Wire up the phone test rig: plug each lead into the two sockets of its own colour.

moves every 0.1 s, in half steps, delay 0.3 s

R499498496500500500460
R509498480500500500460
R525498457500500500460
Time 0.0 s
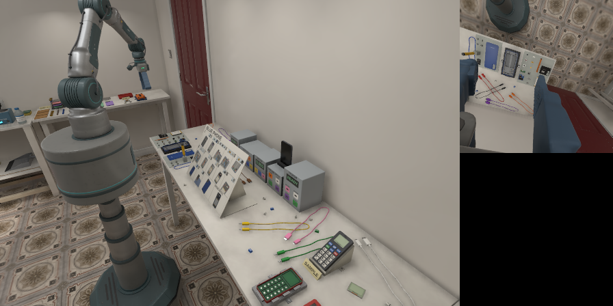C528 R367597662500600500453500588090e356485580

R543496430498502500500
R556498409498502498460
R562500400496502499466
R563502396494502499500
R563502396494504499500
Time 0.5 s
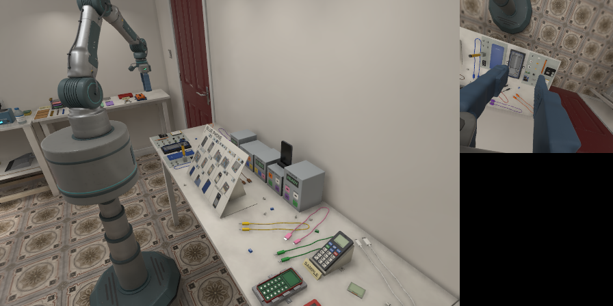C528 R373597653500600499454501589045e358482576

R565502396493504497500
R565502394493504497500
R565502394491504497500
R565502394492504499500
R565502396492504499500
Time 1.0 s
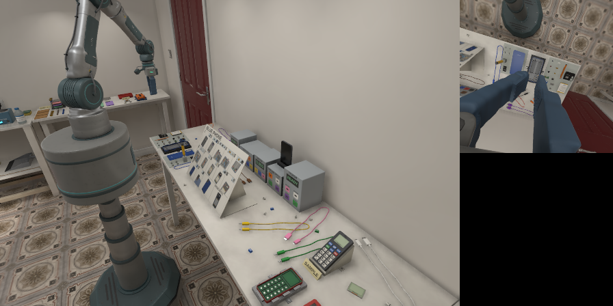C528 R390599628501600495456505590016e363474563

R565502394491504497500
R565502394491504497500
R565502394491504497500
R567502395491504497500
R567502395491504497500
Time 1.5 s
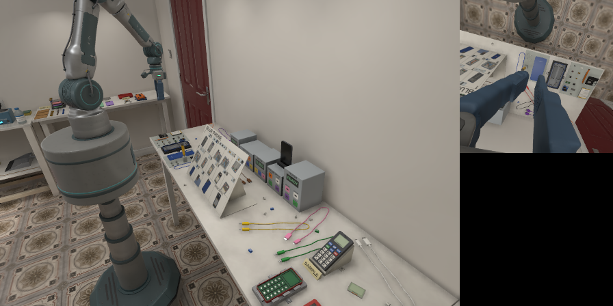C528 R404600604500599490459509591016e369470551

R567502393489504498500
R565502394489504498500
R565502394491506497500
R567502395491506497500
R567502395491504497500
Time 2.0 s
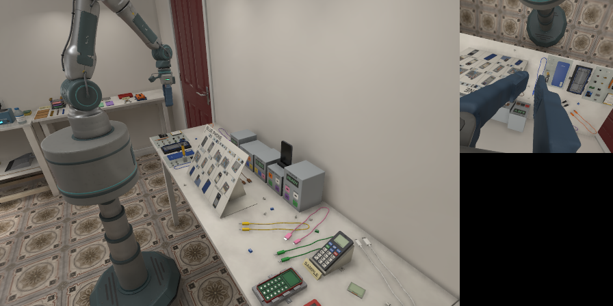C528 R422601575500599483462516591016e374468542

R567502395491504497500
R567502395491504497500
R567502395491504497500
R565502396491504497500
R565502396491504497500
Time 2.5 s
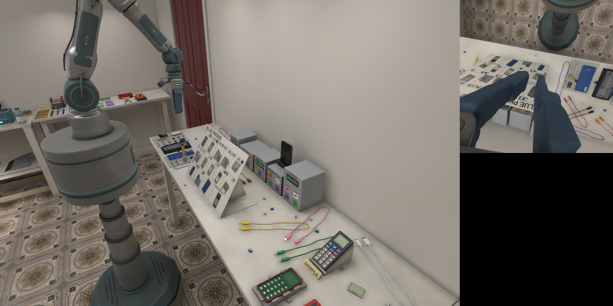C528 R439602549500597478467521592016e381468535

R567502395492504499500
R568502397492504499500
R566502399491502497500
R561502406493502497500
R553502416494502499500
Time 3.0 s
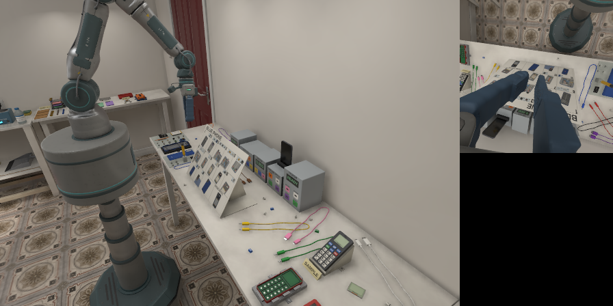C528 R455603523499596472470526592016e391471527

R545500431
R536500447496500499500
R523498466
hold
hold
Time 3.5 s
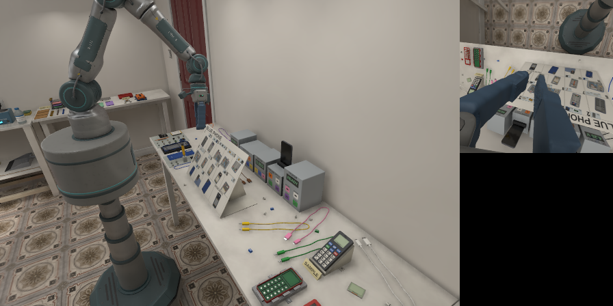C528 R467604503498595469472529591016e401476519

hold
hold
hold
hold
R496496501
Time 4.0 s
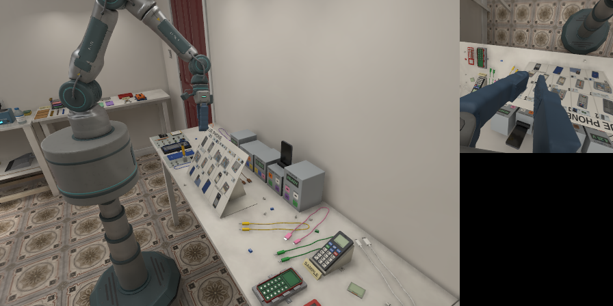C528 R471605499499595468472530591016e403477518

R494494501
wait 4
B500496500
B500490500
B501483500
B501476500
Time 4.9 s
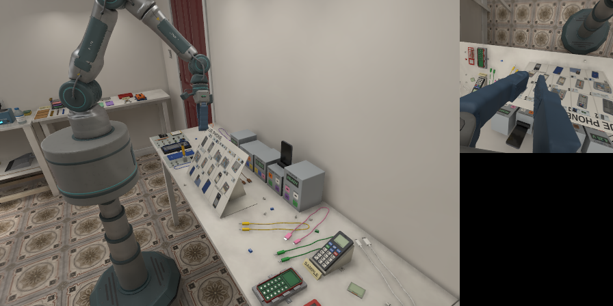C528 R470604499499595468472530591016e402477518

B501470500
B501463501
R498498498 B501457501
B501451500
B501446500
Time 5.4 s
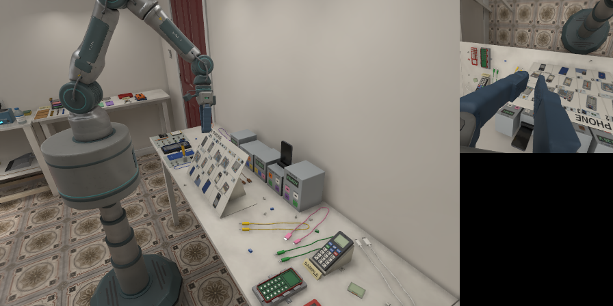C528 R475604491499595468472531591016e407477510

B502440500
B502436501
B502432500
B502429500
B502426500
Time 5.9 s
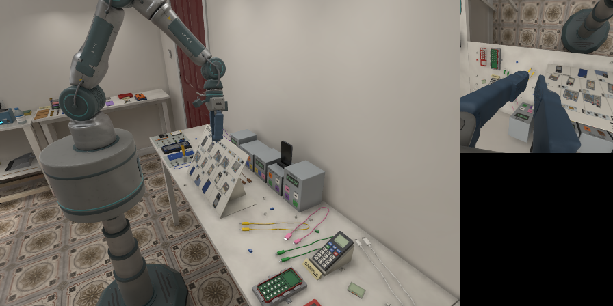C528 R487604470499595468471531591016e419477488

B502424501
B502422501
B502421501
B502420501
B503421501
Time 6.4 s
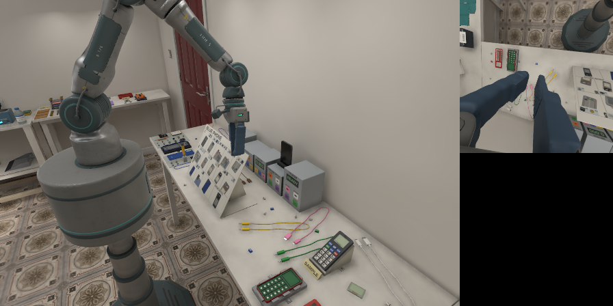C528 R505604439499595468471531591016e437477457

B503422500
B502423500
B502425500
B502428501
B502432501
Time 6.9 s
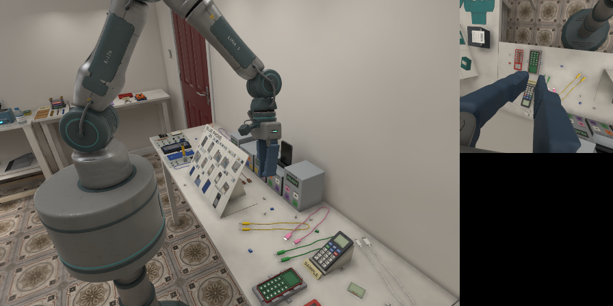C528 R526604405499595468471530591016e458477423

B501435501
B502440500
B502445500
B502450500
B501455500
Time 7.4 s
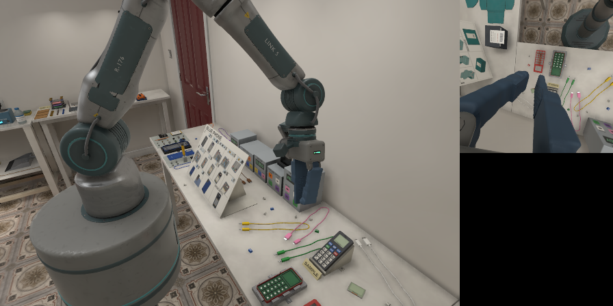C528 R542604377499595468471530591016e475477393

B501462500
B501468500
B501475501
B500482501
B500489500
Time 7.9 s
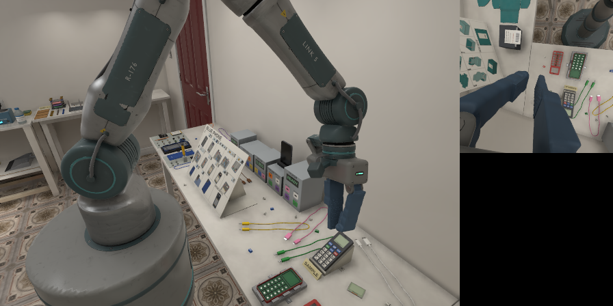C528 R556604353499595468471530591016e488477372

hold
hold
hold
hold
hold
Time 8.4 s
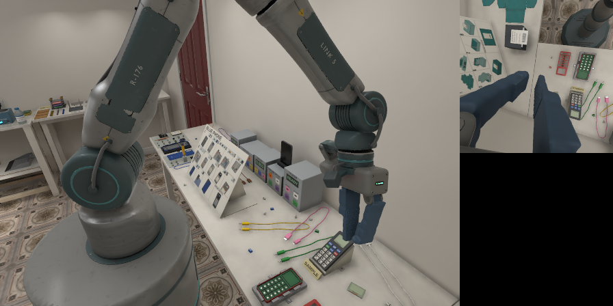C528 R560604346499595468471530591016e492477364

R489496528502496500514
R478496561504492499500
R467498593508484497500
R466500607511478496500
R463502614516472497500
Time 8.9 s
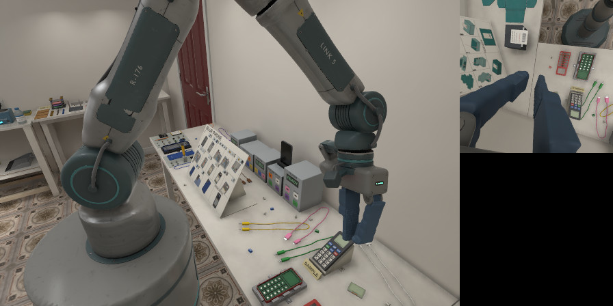C528 R560604348499595468470530591016e492476365

R461506618518470497500
R462506620520468499500
R462506622520466499500
R464506620522464500500
R461508616523464502500
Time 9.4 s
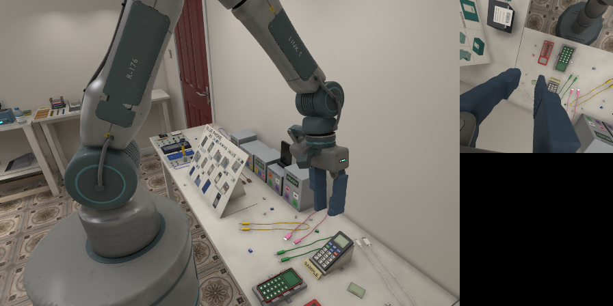C528 R552605374507597478453523586030e484473373

R463506614523464502500
R464506612523464504500
R464506610523464506500
R464506610523464506500
R464506610524464508500
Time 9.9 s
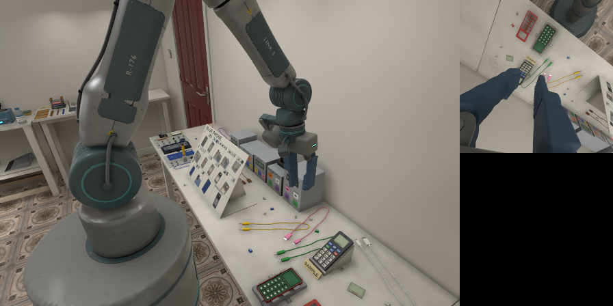C528 R543607403511599497430509570030e479471380

R464504608524464508500
R464504608522464510500
R462504608520464513500
R462506610520464513500
R462506610521464515500
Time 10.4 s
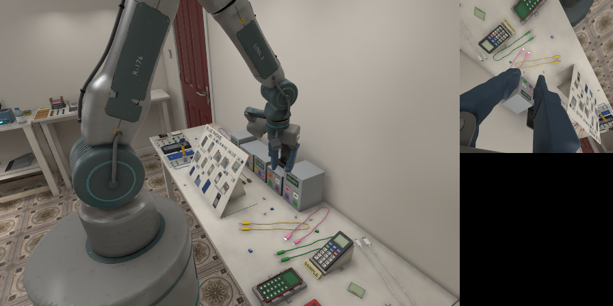C528 R535609431503598517411494546030e479474387

R460504612519464515500
R458504613519466517500
R457504615517466517500
R457504615516466520500
R457504617514466520500
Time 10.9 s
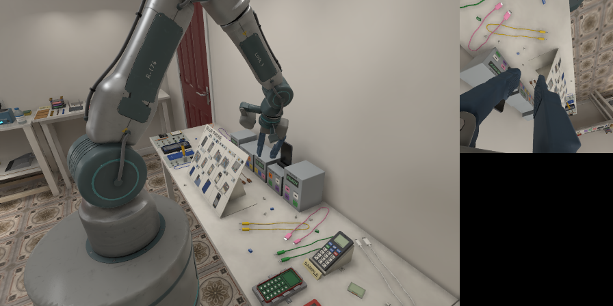C528 R525611458484594530403479515030e484480399

R457506615514470520500
R456508613511472518500
R456508611509472519500
R454510609507474517500
R455514605507478517500
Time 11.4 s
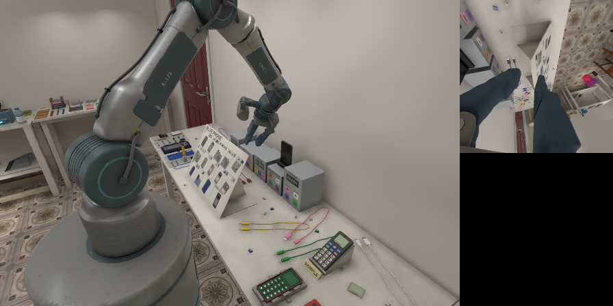C528 R515613487460586532408463485030e490494416

R455518591506482513500
R458520574504486511500
R462522553503490508500
R469524534503494506500
R482514515
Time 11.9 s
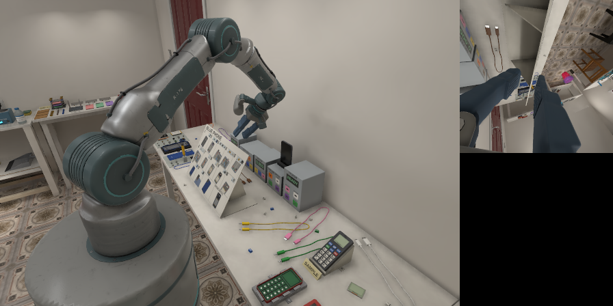C528 R504617514443578526420452464030e492515434

R492504503
hold
hold
hold
hold
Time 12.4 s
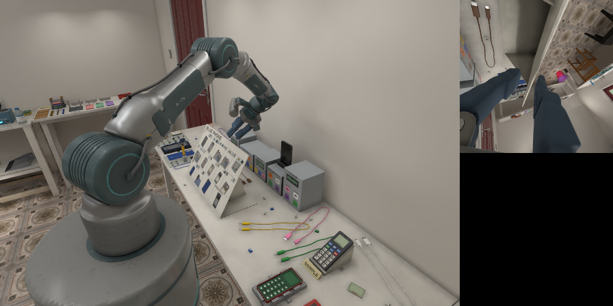C528 R498622523438575523424450460030e491525440

R501496494
hold
hold
R499496496
hold
hold
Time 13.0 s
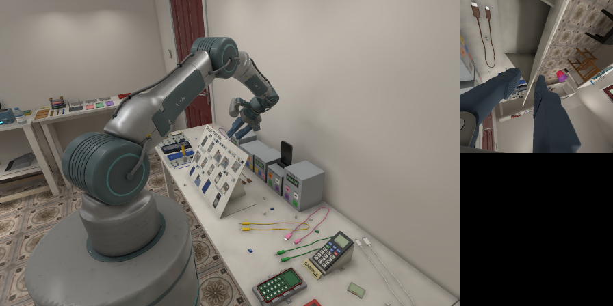C528 R498622523438575524424450460030e491524440

R480514499
R462530502
R455542508
R465538510
R477536510
R486532511502500500500
R489522508
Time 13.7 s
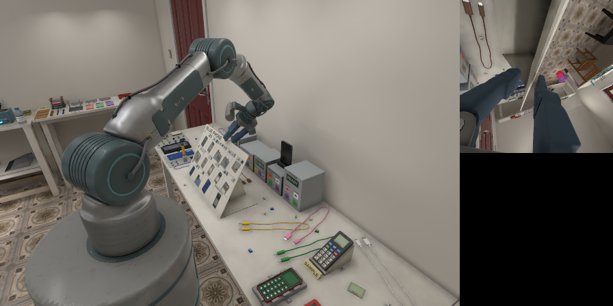C528 R493627524438575524424450460030e489526442

R492512503
hold
R498504498
hold
hold
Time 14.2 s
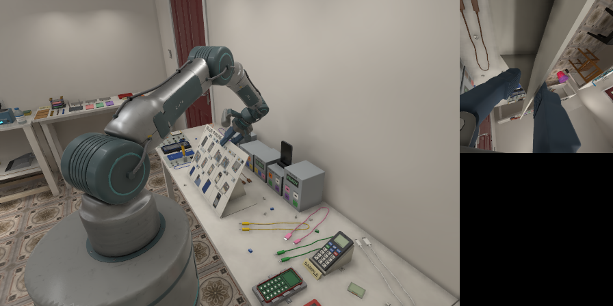C528 R489634527438575524424450459030e488531445

hold
hold
R499496496500500500470
hold
hold
hold
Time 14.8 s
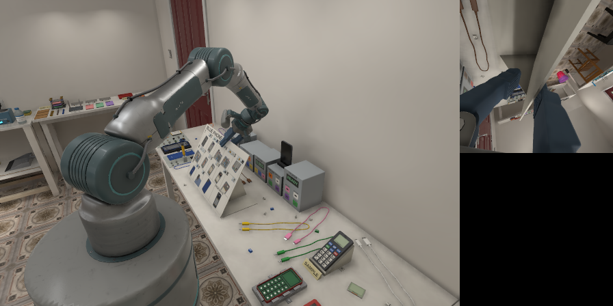C528 R489635527438575524424450459030e487531445

hold
hold
hold
hold
hold
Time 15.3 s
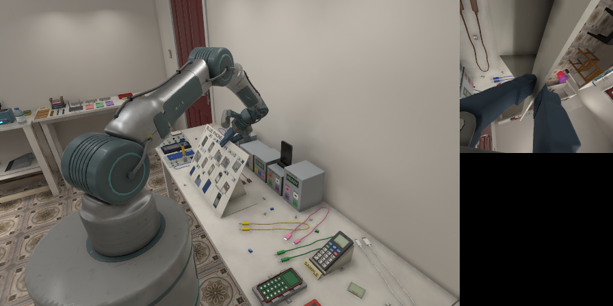C528 R489635527438575524423450460002e487531445

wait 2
R499494496
R499490496
R499484496
R499478496
R499468496
R500456498
R500462498
R497478496
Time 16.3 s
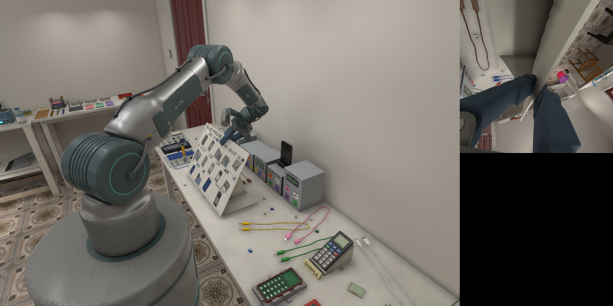C528 R489633527439575524423450459002e487530444

R497494496
hold
hold
R499466494
R499434492
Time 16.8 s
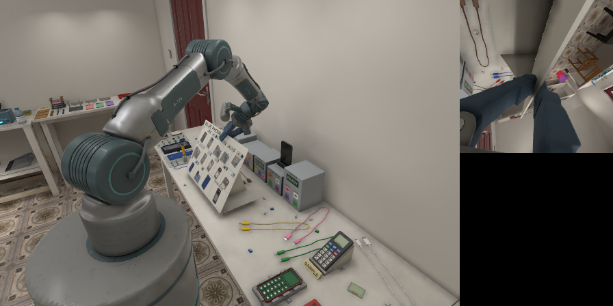C528 R489627527438575524423450459002e486526443

R501402484500502502500
R501396471500506502500
R504392455500510502500
R507400436500514500500
R514418414500516500500
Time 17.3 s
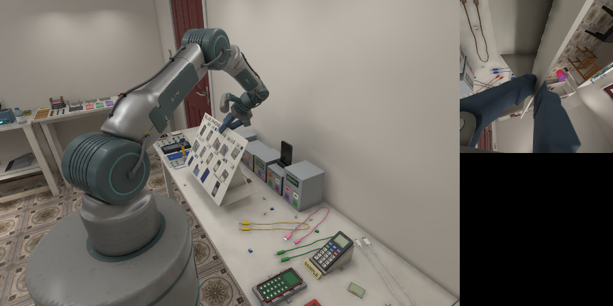C528 R489615525438575524423450460002e485519440

R520438401500516502500
R526458390498518502500
R530470387498518502500
R531482385498518500500
R535488386498518500500
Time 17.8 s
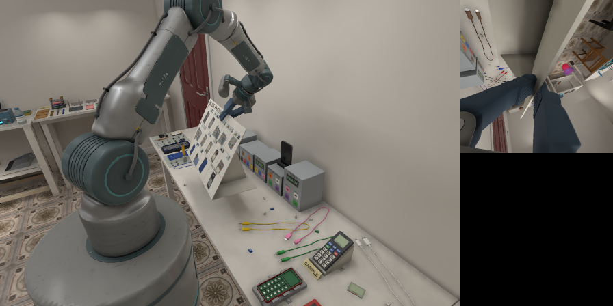C528 R492595507443575534418450471002e482495423

R540492388498520500500
R544494387498522502500
R546496387498522502500
R548496388498522502500
R550496390498524500500
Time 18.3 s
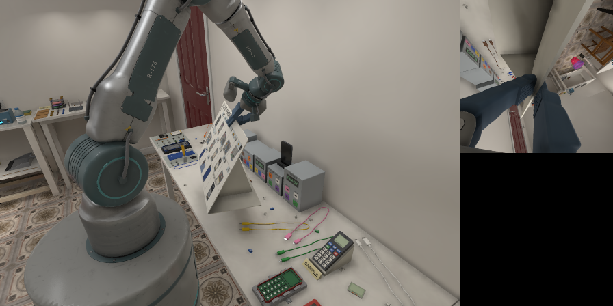C528 R501591479450575543414451486002e481481404

R552496390498524500500
R553496392498524500500
R555496391498524502500
R557496393500526500500
R557496395500526500500
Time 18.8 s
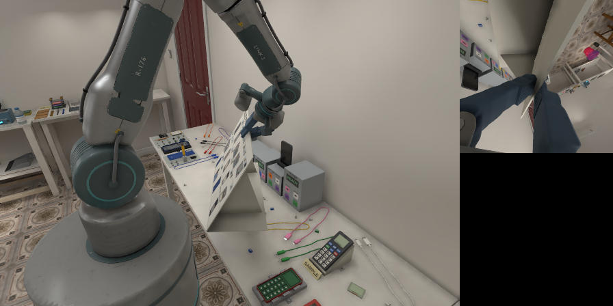C528 R513591452460575553413450504002e481474387

R557496395498526500500
R559496395498526502500
R561498396500526500500
R561498396500526500500
R563496396498528500500
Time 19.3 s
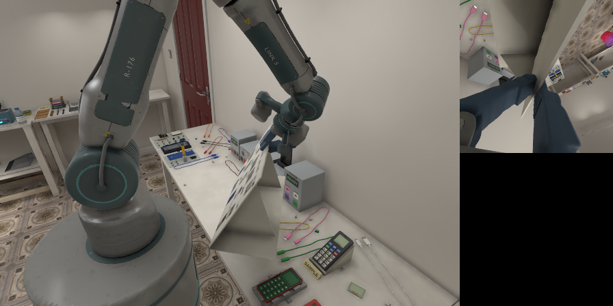C528 R527590425472575560417450524002e482472373

R563496396498528500500
R566496398500526500500
R564496400500526500500
R568496399500526500500
R566496399500528500500
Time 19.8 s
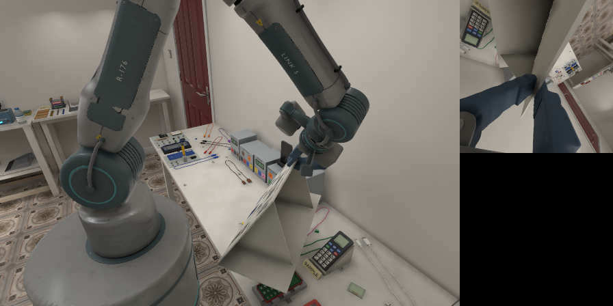C528 R541590402486575564424450541002e484472361

R568496399500526500500
R568496401500526500500
R571496403498526500500
R571496403500526500500
R571496405500524500500
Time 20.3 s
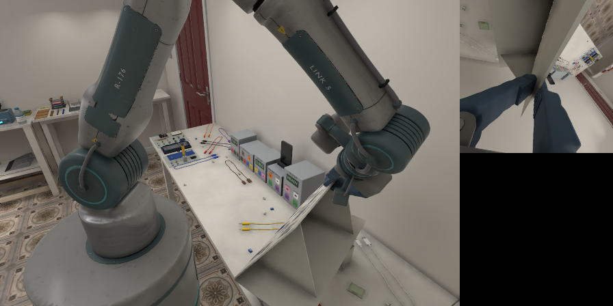C528 R559589374502575566436450558002e489476350

R573496404500524498500
R576496408500524498500
R578496408500524498500
R578500410500524500500
R580504411500522500500
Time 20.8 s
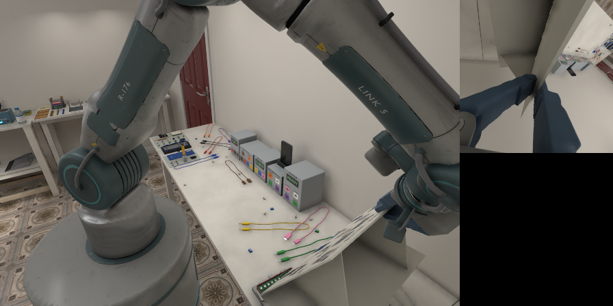C528 R576589352514575564449450570002e496483339

R581512415500522500500
R584522421500520498500
R579540428500520498500
R574556437500518498500
R558578449500518498500
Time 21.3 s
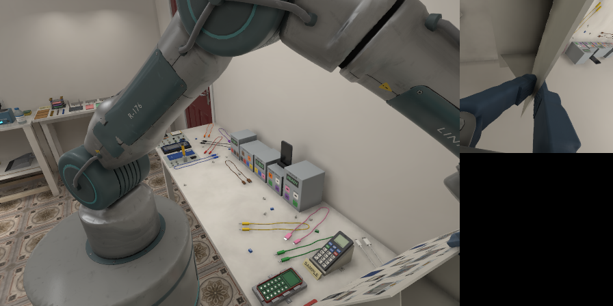C528 R598591327527576560465450579002e505494328

R545590464500516498500
R525592480502514500500
R514584489
R506570497500504500500
R498554500
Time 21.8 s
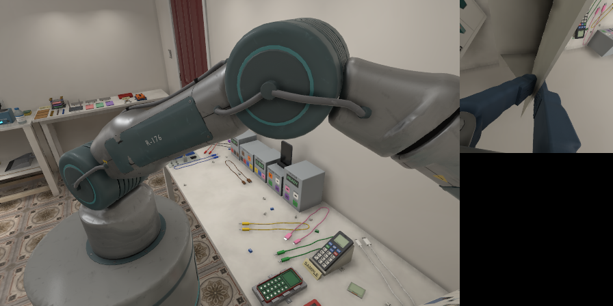C528 R614609313536575555476450584002e516513319

R496538503
hold
hold
hold
hold
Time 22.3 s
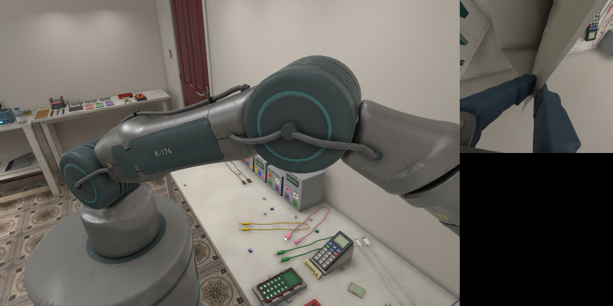C528 R617621313536577552481451585002e521523318

R490492500505500491500
R492472501506500487500
R494456503508502485500
R499450506508502486500
R497464509
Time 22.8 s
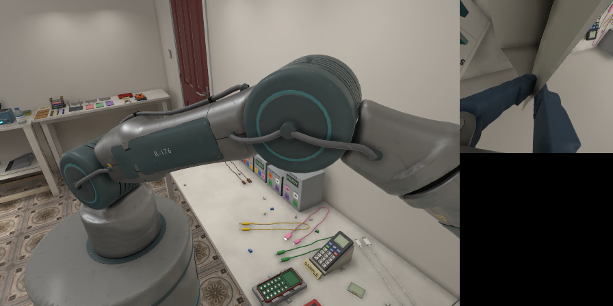C528 R616621312538576553480451585002e520522318

hold
hold
R498496500
hold
R498496500502496498500
